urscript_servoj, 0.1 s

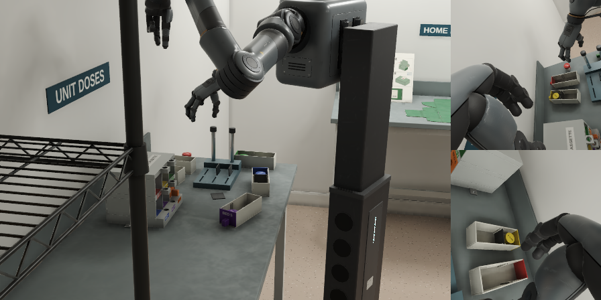R joints 86 49 -115 117 21 -30 62, 490 21 218, 20 -9 -98, 43 90 0, 72, tips 17 3 124, 28 91 125, 6 91 124, -13 40 67. L joints -27 68 70 133 116 -97 -10, 328 396 536, -1 0 -100, -77 63 1, 45, tips 17 -17 123, 26 -78 124, 6 -78 124, -13 -40 66. Torso joints 883. Base. Camera -804 1635 771, 57 -76 -31, -80 -60 0
servoj([1.5023, 0.8639, -2.0041, 2.0409, 0.3627, -0.5212, 1.0875]) # right
rq_move(65) # right
set_thumb([0.017, 0.003, 0.124]) # right
set_index([0.028, 0.091, 0.125]) # right
set_middle([0.006, 0.091, 0.124]) # right
set_ring([-0.013, 0.040, 0.067]) # right
servoj([-0.4760, 1.1873, 1.2266, 2.3190, 2.0208, -1.6997, -0.1810]) # left
rq_move(136) # left
set_thumb([0.017, -0.017, 0.123]) # left
set_index([0.026, -0.078, 0.124]) # left
set_middle([0.006, -0.078, 0.124]) # left
set_ring([-0.013, -0.040, 0.066]) # left
set_torso([0.883])
set_base([0.000, 0.000, 0.0000])

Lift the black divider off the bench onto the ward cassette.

servoj([1.5470, 0.9430, -2.0331, 2.0332, 0.5164, -0.4115, 1.0712]) # right
rq_move(64) # right
set_index([0.028, 0.092, 0.125]) # right
set_ring([-0.013, 0.041, 0.066]) # right
servoj([-0.4451, 1.2363, 1.0396, 2.3176, 1.9946, -1.5804, -0.2992]) # left
rq_move(115) # left
set_thumb([0.017, -0.012, 0.123]) # left
set_index([0.026, -0.081, 0.124]) # left
set_middle([0.006, -0.081, 0.125]) # left
set_ring([-0.013, -0.040, 0.067]) # left
set_base([0.000, 0.000, 0.0004])
